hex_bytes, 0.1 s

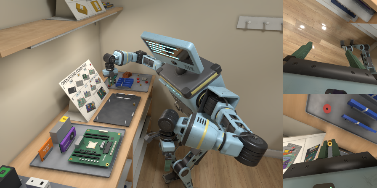R -229 708 1400, 0 100 1, 90 0 44, 13. L 116 680 622, 1 100 0, -5 0 100, 110. Base. Camera 786, 1 50 87, 100 -2 0

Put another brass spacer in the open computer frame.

6E472B7EF81A80773CFFF800800800800800800000800800800
